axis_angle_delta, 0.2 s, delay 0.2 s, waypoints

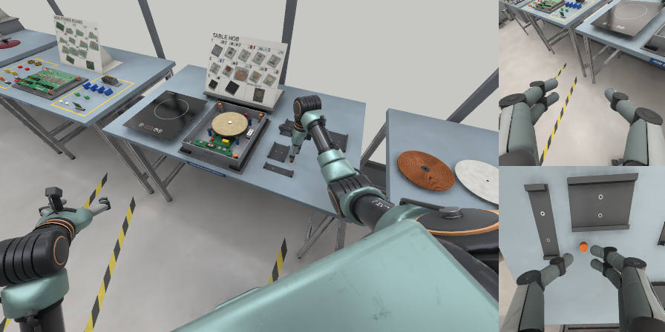R 558 -410 917, 0 1 -100, 71 -71 -1, 25, tips 0 -22 145, 12 20 146, -12 21 147. L 510 293 1065, 80 13 -59, -2 -97 -24, 69, tips 0 43 146, 12 -43 147, -12 -43 146. Base. Head -22 52. Camera 122 -30 1537, 57 -23 -79, -37 -93 0

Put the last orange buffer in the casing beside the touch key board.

right position: 0.0 0.0 -0.4; rotation: -0.90 -0.21 -0.39 0.2; gripper: 2.5; thumb: 0.0 0.1 0.0; index: 0.0 0.0 0.0; middle: 0.0 0.0 0.0
left position: 0.0 0.0 0.0; gripper: 7.0; thumb: 0.0 0.0 0.0; index: 0.0 -0.1 0.0; middle: 0.0 0.0 0.0
base: 0.0 0.0 0.0
